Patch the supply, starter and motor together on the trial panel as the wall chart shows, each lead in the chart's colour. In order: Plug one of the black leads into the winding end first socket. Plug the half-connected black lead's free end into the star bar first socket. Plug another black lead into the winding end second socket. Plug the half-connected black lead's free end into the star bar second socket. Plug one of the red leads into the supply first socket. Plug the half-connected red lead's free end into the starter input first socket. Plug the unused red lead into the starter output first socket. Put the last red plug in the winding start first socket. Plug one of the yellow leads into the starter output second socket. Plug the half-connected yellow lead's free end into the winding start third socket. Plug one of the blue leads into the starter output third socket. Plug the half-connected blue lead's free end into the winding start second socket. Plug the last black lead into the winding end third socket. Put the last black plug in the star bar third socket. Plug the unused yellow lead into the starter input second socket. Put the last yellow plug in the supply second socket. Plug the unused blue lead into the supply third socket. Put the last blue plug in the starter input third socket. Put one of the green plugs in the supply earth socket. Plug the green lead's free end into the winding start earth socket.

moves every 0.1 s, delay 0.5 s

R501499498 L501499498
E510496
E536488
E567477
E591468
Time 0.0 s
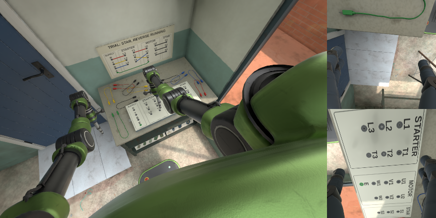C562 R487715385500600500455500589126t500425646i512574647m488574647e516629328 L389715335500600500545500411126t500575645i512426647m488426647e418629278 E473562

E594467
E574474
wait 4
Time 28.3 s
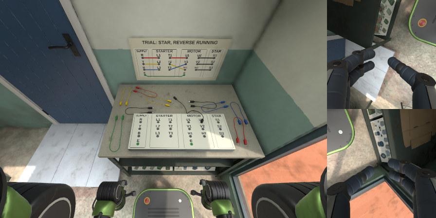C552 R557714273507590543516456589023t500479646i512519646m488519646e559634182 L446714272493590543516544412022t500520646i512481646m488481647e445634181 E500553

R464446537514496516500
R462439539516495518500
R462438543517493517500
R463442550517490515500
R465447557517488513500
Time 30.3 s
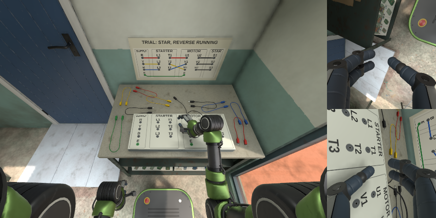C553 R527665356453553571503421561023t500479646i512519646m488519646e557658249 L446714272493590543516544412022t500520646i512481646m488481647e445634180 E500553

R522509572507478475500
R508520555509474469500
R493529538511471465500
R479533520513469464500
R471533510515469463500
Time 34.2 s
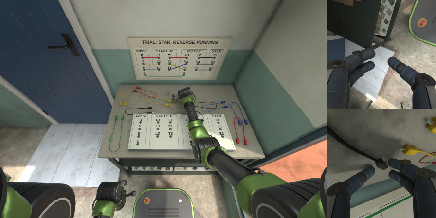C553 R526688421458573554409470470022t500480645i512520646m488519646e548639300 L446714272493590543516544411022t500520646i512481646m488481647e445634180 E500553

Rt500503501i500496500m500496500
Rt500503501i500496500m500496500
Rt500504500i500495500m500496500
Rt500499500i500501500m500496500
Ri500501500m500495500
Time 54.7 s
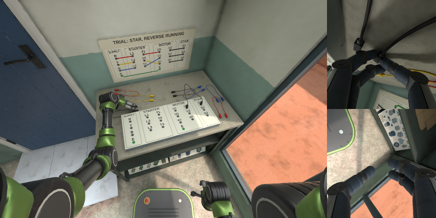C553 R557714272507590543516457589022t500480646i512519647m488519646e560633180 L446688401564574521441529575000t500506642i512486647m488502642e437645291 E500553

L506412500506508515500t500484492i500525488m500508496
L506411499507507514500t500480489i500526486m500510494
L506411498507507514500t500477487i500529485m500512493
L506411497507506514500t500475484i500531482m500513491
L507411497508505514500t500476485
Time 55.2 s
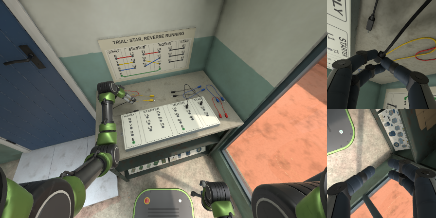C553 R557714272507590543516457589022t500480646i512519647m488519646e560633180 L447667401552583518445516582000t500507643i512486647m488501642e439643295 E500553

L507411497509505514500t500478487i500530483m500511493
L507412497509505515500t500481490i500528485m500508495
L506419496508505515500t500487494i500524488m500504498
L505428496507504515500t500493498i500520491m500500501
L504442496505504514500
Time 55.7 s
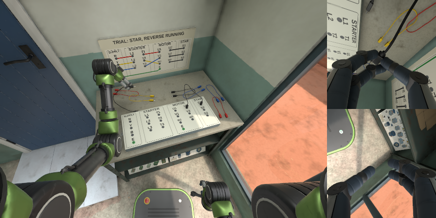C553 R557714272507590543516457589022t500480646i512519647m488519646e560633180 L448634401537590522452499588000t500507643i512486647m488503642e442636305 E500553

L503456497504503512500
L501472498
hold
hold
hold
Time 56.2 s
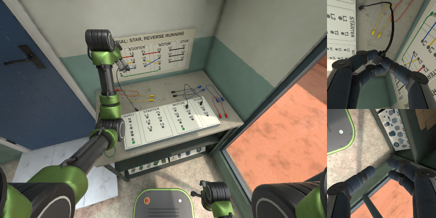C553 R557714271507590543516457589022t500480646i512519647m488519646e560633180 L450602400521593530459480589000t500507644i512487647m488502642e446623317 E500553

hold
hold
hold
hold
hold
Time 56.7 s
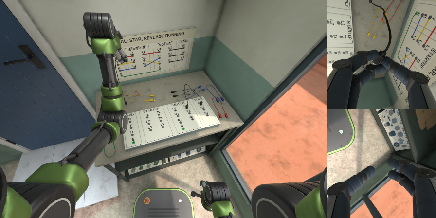C553 R557714271507590543516457589022t500480646i512519647m488519646e560633180 L451591400512594533464473589000t500509645i512487647m488502643e449617321 E500553

hold
hold
hold
hold
hold
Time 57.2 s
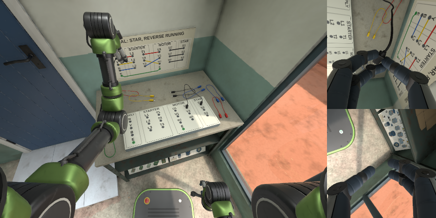C553 R557714271507590543516457589022t500480646i512519647m488519646e560633180 L451591400512594533464473589000t500509645i512487647m488502643e449617322 E500553

hold
hold
hold
hold
hold
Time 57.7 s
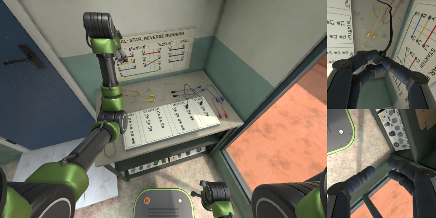C553 R557714271507590543516457589022t500480646i512519647m488519646e560633180 L451591400512594533464473589000t500509645i512487647m488502643e449617322 E500553

hold
hold
hold
hold
hold
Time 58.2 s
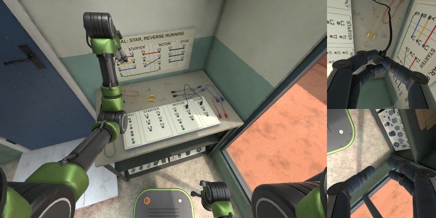C553 R557714271507590543516457589022t500480646i512519647m488519646e560633180 L451591400512594533464473589000t500509645i512487647m488502643e449617322 E500553

hold
hold
hold
hold
hold
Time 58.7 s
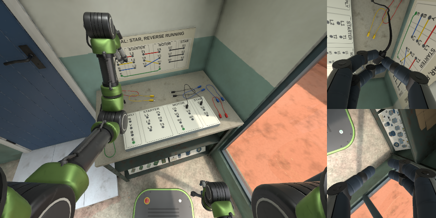C553 R557714271507590543516457589022t500480646i512519647m488519646e560633180 L451591400512594533464473589000t500509645i512487647m488502643e449617322 E500553

hold
hold
hold
hold
hold
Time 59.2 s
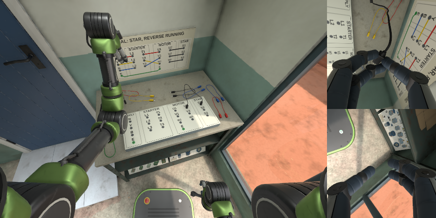C553 R557714271507590543516457589022t500480646i512519647m488519646e560633180 L451591400512594533464473589000t500509645i512487647m488502643e449617322 E500553

hold
hold
hold
hold
hold
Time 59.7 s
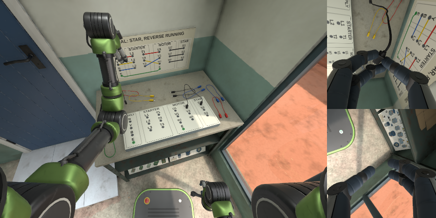C553 R557714271507590543516457589022t500480646i512519647m488519646e560633180 L451591400512594533464473589000t500509645i512487647m488502643e449617322 E500553

hold
hold
hold
hold
hold
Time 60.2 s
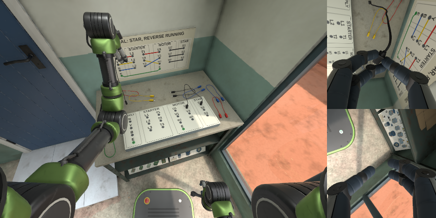C553 R557714271507590543516457589022t500480646i512519647m488519646e560633180 L451591400512594533464473589000t500509645i512487647m488502643e449617322 E500553

hold
hold
hold
hold
hold
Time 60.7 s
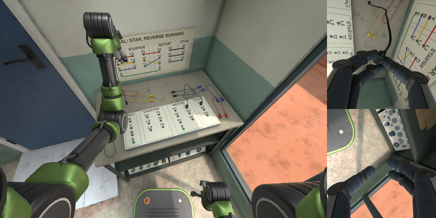C553 R557714271507590543516457589022t500480646i512519647m488519646e560633180 L451591400512594533464473589000t500509645i512487647m488502643e449617322 E500553

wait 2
L506490493502499504500
L514481487503498507500
L529475477504498511500
L542475468503497512500
L555485460501498513500
L564496455499499512500t500488494i500522488m500504497
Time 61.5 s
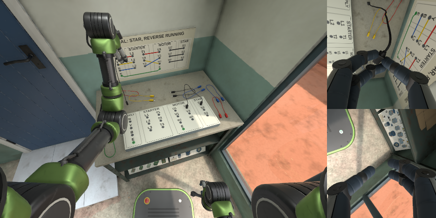C553 R557714271507590543516457589022t500480646i512519647m488519646e560633180 L451591400512594533464473589000t500509645i512487647m488502643e449617322 E500553

L569510454497501510500t500485493i500525487m500506496
L571520454495503509500t500481491i500527485m500508495
L571528458494504509500t500479489i500529484m500510494
L571535461493505510500t500484492i500525486m500506496
L571540467494506511500t500490496i500521489m500501499
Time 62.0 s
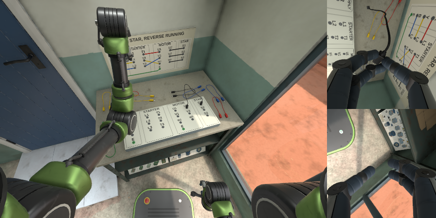C553 R557714271507590543516457589022t500480646i512519647m488519646e560633180 L461584392499593537466465587000t500509645i512487647m488502643e461616321 E500553

L571545472495507513500t500492497i500520490m500499500
L570549479496507514500
L568554486498507516500
L565559494500508517500
L562562501502509519500
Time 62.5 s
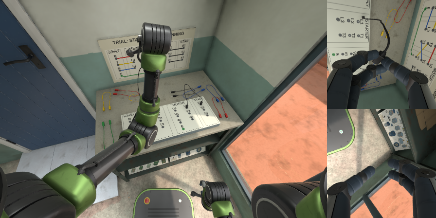C553 R557714272507590543516457589022t500480646i512519647m488519646e560633180 L488591376488594532473466590000t500508644i512487646m488504642e481622309 E500553

L558566507503509519500
L554569512503510518500t500487494i500521489m500504498
L549572515503511518500t500484492i500524488m500506497
L546574516503512517500t500480490i500526486m500508496
L543576514504513517500t500478488i500528484m500510494
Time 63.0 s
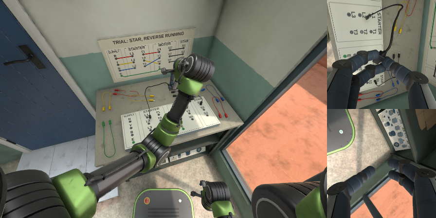C553 R557714272507590543516457589022t500480646i512519647m488519646e559633180 L514610369472592529488467594000t500509645i512488646m488502642e493629294 E500553

L540577512504515517500t500475486i500531482m500511493
L535573508503515516500t500474484i500532481m500512492
L528565505502515514500
L520553503502513511500
L513541502501510508500
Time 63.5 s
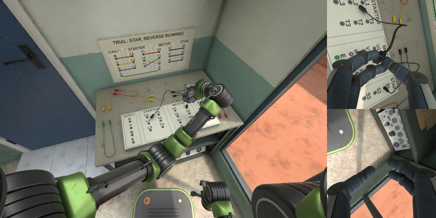C553 R557714272507590543516457589022t500480646i512519647m488519646e559633180 L534636374454581536509464593000t500509645i512488646m488503642e497631286 E500553

L507526501
L503513500500504502500t500477487i500531482m500510494
Lt500483492i500527485m500506497
Lt500488495i500523488m500502499
Lt500492497i500520490m500499500
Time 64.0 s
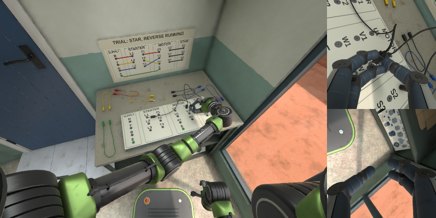C553 R557714272507590543516457589022t500480646i512519647m488519646e559633180 L548662377446569548533465588000t500508644i512488646m488505641e502628284 E500553

Lt500491496m500499500
Lt500490496i500520491
hold
L498499500
hold
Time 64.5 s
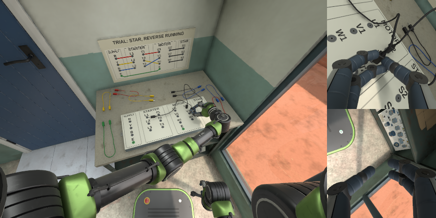C553 R557714272507590543516457589022t500480646i512519647m488519646e559633180 L550669378446566551540466585000t500508645i512488646m488504641e503627284 E500553

hold
L498499500
hold
hold
L498501499503502503500
L498503498506504505500
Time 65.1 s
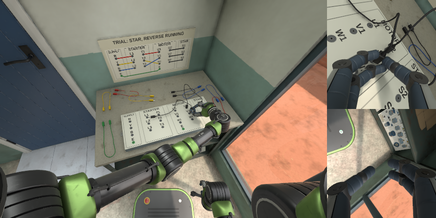C553 R557714272507590543516457589022t500480646i512519647m488519646e559633180 L549669378446566551540466585000t500509645i512488646m488503642e503627284 E500553

L497506498509506507500
L497506497510507507500
L497507498510507508500
L497506498509507507500
L497506498507505506500
L498506499
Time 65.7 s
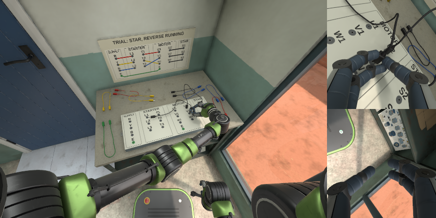C553 R557714272507590543516457589022t500480646i512519647m488519646e559633180 L549670378445563555543465583000t500509645i512488646m488503642e502628284 E500553

L499506499
L499507499
L499507499
L499508499
L498508500
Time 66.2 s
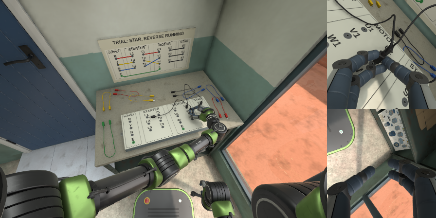C553 R557714272507590543516457589022t500480646i512519647m488519646e559633180 L548672378445551566553460575000t500509645i512488646m488503642e500632281 E500553

L498510501t500487494i500520490m500502499
L496511502t500484493i500522489m500504498
L496511503t500481490i500525486m500507496
L496512502t500478488i500527485m500509495
L496513502t500475486i500529484m500510494
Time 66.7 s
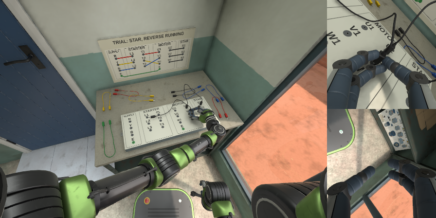C553 R557714272507590543516457589022t500480646i512519647m488519646e559633180 L548675378445550567554460574000t500510645i512488646m488503642e500632281 E500553

L496513501t500472483i500530482m500512492
L495513502m500511493
Lt500473484
Lt500470480i500526488
hold
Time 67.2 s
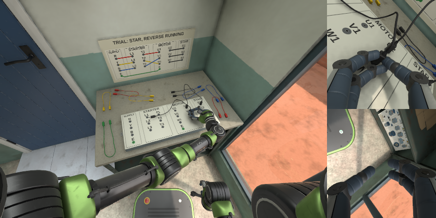C552 R557714272507590543516456589022t500480646i512519647m488519646e559633181 L548677379445549567554459574000t500509645i512489645m488505641e502630282 E500553

hold
Rt500499500i500501500m500501500 L497506499t500484492i500515495m500505497
L498502498t500501501i500501500m500501500
L498501498t500502500i500499499m500498500
Lt500502500i500498499m500497500
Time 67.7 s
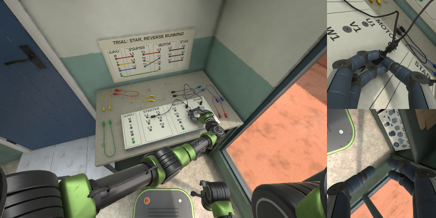C552 R557714272507590543516456589022t500480646i512519647m488519646e559634181 L548678379445549568554459574000t500508644i512488645m488506640e503629283 E500553

Lt500503499i500497499m500495500
Lt500507500i500492500m500485503
L499497499t500507501i500490501m500482505
L499495499t500506501i500494501m500481505
L500494498i500500501m500480506
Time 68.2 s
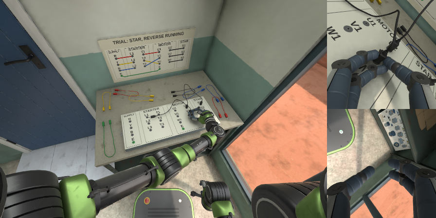C553 R557714272507590543516457589023t500479646i512520647m488520646e559633180 L548678378445550567554460574000t500511645i512487646m488505641e502630282 E500553

L500493497m500481505
L503489493i500503500m500484504
L506486490499500499500t500501500m500487503
L507484489497497495500i500501500
L507483491494494489500m500503499
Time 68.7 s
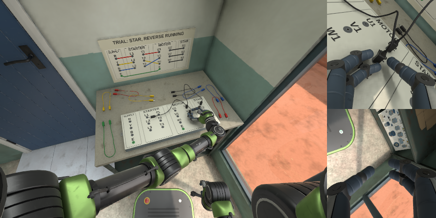C553 R557714272507590543516457589023t500479646i512520647m488520646e559633180 L548677378445550567554460574017t500518645i512478646m488491643e501630282 E500553

L507484491489489482500m500508498
L508483490485486475500m500509498
L507482489480483470500
L505481490477482467500
L500479493474481465500
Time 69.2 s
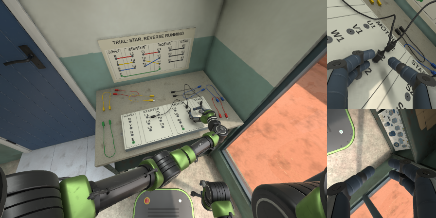C553 R557714272507590543516457589023t500479646i512520647m488520646e559633180 L550673375445552565552460576027t500520645i512481646m488472648e501632280 E500553

L494476497472480464500
L485473502471479464500
L476471507471479464500
L464469511471479465500
L452468513472478465500
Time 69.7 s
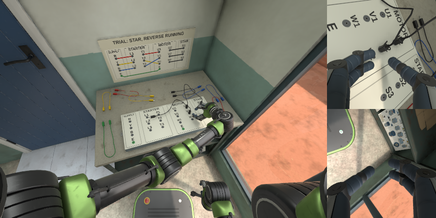C553 R557714272507590543516457589023t500479646i512520647m488520646e559633180 L553668371458581541522466591022t500520645i512481646m488480646e502629282 E500553

L437469512472477465500
L425473508473477465500
L414482498474476466500
L408493485475476468500
L411506469477475471500
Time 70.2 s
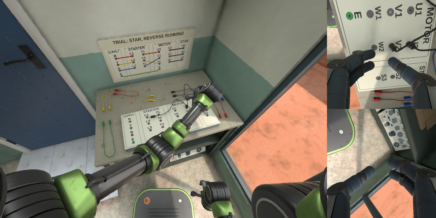C553 R557714272506590543516457589023t500479646i512520647m488520646e559633180 L547658372497600499486500599022t500520645i512481646m488481646e495627293 E500553

L418518454479475474500
L432529439480476478500
L445536428482477482500
L459539420483477485500
L471540415483478488500
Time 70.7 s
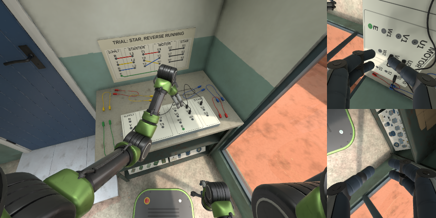C553 R557714271506590543516457589023t500479646i512520647m488520646e559633180 L519650372545585474467543584022t500520645i512481646m488481646e473633302 E500553

L480538411483478490500
L487536408484478493500
L491533407484477495500
R500499501500498500500 L494530406484475498500
R499495508500490499500 L492529407482472501500
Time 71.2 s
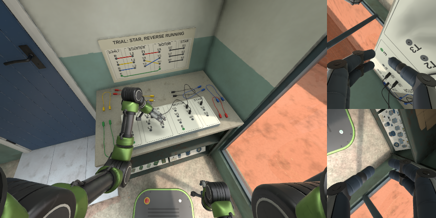C553 R557714272507590543516457589023t500479646i512520647m488520646e560633180 L497661349574563475460571558022t500520645i512481646m488481646e452651280 E500553

R497489517499479497500 L489530410481468505500
R492482526500467497500 L481534424480464509500
R488476530502458497500 L474539441480461513500
R483471528505454499500 L466546464481460517500
R479466525508452501500 L460551483482459520500
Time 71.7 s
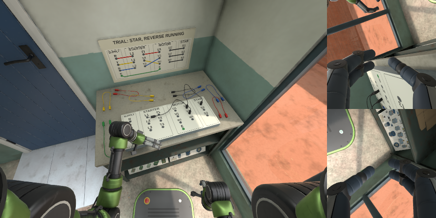C553 R557714272506590543513457589023t500479646i512520647m488520646e559634181 L492675311585552491451584524022t500520645i512481646m488481646e445657230 E500553

R474464523510452503500 L455552496483459521500
R469463523513452504500 L452551502484458522500
R464466530514452506500 L450546498486457521500
R460469539515453507500 L451540490488456520500
R458473553514454508500 L452531479490454518500
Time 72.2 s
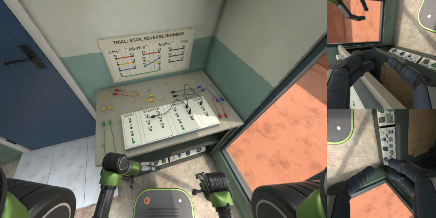C553 R553706282488589544473454585023t500479646i512520647m488520646e562638187 L484689291576564515439577480022t500520645i512481646m488481646e440649203 E500553

R458475563513456509500 L455523469492453516500
R462475572511460508500 L459515463495452512500
R468473577510464508500 L465510460497452509500
R476469579509468508500 L472506464499455505500
R483465580509470508500 L479505471500460502500
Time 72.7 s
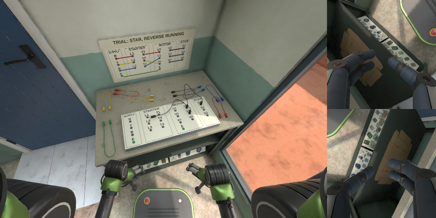C553 R539693293455580540434440545023t500479646i512520647m488520646e563642191 L465707289541585534447552433022t500520645i512481646m488481646e440646198 E500553

R491460579508473507500 L485504479501467501500
R498456578509474506500 L490504486501475500500
R505451576509475506500 L494503492501484500500
R511448573510476505500 L497501496
R515445570511476505500
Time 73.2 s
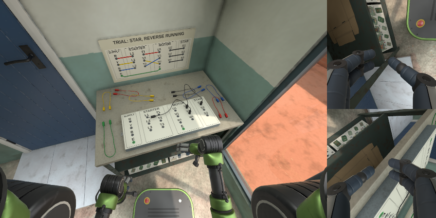C553 R525683320430569521430429500023t500479646i512520647m488520646e559656222 L450713276505590543491543410022t500520645i512481646m488481646e440638186 E500553

R517446564511476504500
R513459546509482503500
R509475527
L500500499
hold
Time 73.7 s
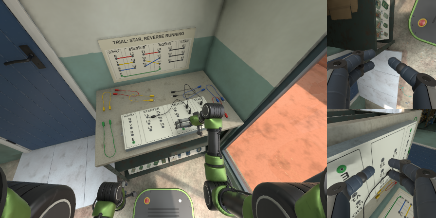C553 R525665348421561503442425469023t500479646i512520647m488520646e557657261 L446714271493590543516544412022t500520645i512481646m488481646e443633180 E500553

R500498499
hold
hold
hold
L501500500
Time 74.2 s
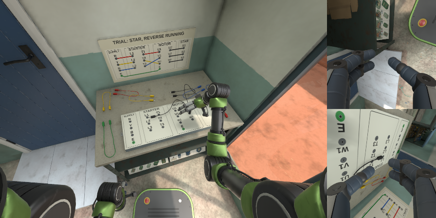C553 R529653363419558492452427452023t500479646i512520647m488520646e560650283 L446714271493590543516544412022t500520645i512481646m488481646e442633179 E500553

hold
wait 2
L500500499
hold
hold
R491491517507488501500 L500500499
